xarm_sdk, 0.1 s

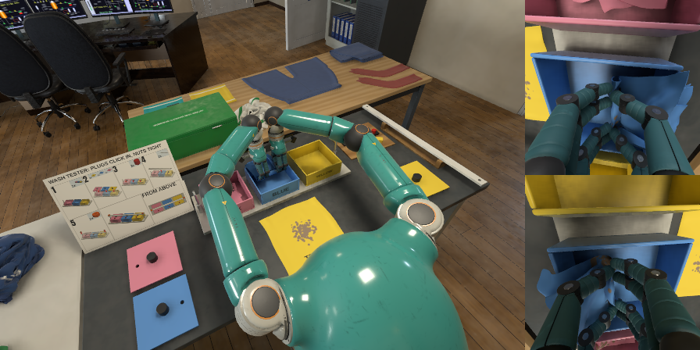R 601 -79 79, -11 3 -99, -99 1 11, 0, tips 0 -6 144, 12 5 145, -12 7 146. L 601 1 80, -11 -3 -99, 99 -1 -11, 0, tips 0 5 143, 12 -8 145, -12 -7 145. Base. Camera -114 269 850, 66 -25 -71, -43 -90 -9
right.set_servo_cartesian([600.9, -78.8, 78.7, 173.6, 1.5, -90.6])
right.set_gripper_position(0)
right.move_thumb(0.0, -5.8, 143.8)
right.move_index(11.5, 5.2, 144.7)
right.move_middle(-11.5, 6.9, 145.7)
left.set_servo_cartesian([600.6, 1.1, 80.2, -174.0, 1.7, 89.7])
left.set_gripper_position(0)
left.move_thumb(0.0, 5.4, 143.3)
left.move_index(11.5, -7.6, 145.3)
left.move_middle(-11.5, -7.3, 145.4)
base.move(0.0, 0.0, 0.0)

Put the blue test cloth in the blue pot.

right.set_servo_cartesian([588.6, -78.3, 70.8, 170.3, 1.2, -90.7])
right.move_thumb(0.0, 0.3, 141.0)
right.move_index(11.5, 1.3, 143.0)
right.move_middle(-11.5, 0.1, 142.7)
left.set_servo_cartesian([587.0, 1.1, 73.3, -170.3, 1.3, 89.8])
left.move_thumb(0.0, 0.0, 141.0)
left.move_index(11.5, -2.6, 143.2)
left.move_middle(-11.5, -2.3, 142.9)
base.move(-0.1, 0.2, 0.0)
